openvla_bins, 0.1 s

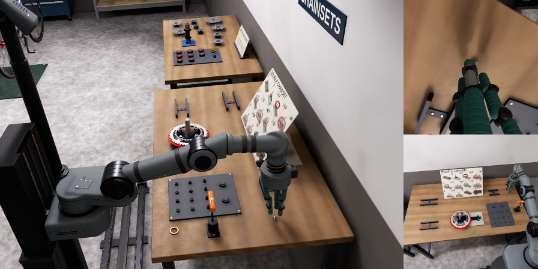R 265 269 1391, 10 81 57, -30 58 -76, 24. Base. Camera 1070, -5 -82 -57

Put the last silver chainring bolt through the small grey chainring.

128 128 128 128 128 127 48 128 128 128
